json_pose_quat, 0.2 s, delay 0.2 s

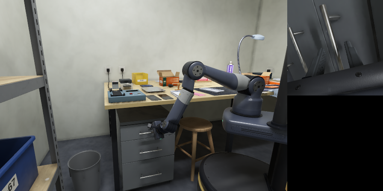R 604 207 26, 74 -38 -55, 41 -40 82, 39. Camera 177 1036 505, 49 -84 -22, -87 -50 -1
{"arm": {"position": [0.604, 0.207, 0.026], "rotation": [0.383, 0.787, 0.394, 0.280], "gripper": 0.039}}

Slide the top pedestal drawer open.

{"arm": {"rotation": [0.383, 0.788, 0.393, 0.279], "gripper": 0.000}}
